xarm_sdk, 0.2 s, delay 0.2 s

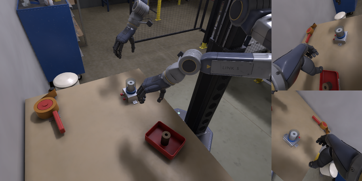R 420 -153 987, 0 0 -100, 93 36 0, 80, tips 15 -1 124, 21 94 126, 4 94 125, -13 95 121, -27 93 108. L 420 208 974, 0 -1 -100, -83 56 0, 47, tips 15 -16 124, 21 -78 125, 4 -78 125, -12 -79 122, -28 -81 109. Base. Camera 648 656 1471, -25 -70 -67, -94 33 1
right.set_servo_cartesian([420.2, -152.5, 987.4, -179.9, 0.0, 111.0])
right.set_gripper_position(706)
right.move_thumb(14.6, -0.9, 124.1)
right.move_index(20.9, 93.7, 125.6)
right.move_middle(3.8, 94.0, 125.2)
right.move_ring(-12.6, 94.8, 121.4)
right.move_little(-27.0, 92.7, 107.9)
left.set_servo_cartesian([419.9, 208.0, 974.0, -179.7, -0.2, -124.2])
left.set_gripper_position(416)
left.move_thumb(15.5, -16.1, 124.2)
left.move_index(21.4, -78.4, 125.4)
left.move_middle(4.3, -77.8, 124.9)
left.move_ring(-12.2, -78.6, 121.7)
left.move_little(-27.5, -80.5, 109.4)
base.move(0.0, 0.0, 0.0)

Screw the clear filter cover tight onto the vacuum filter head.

finish()
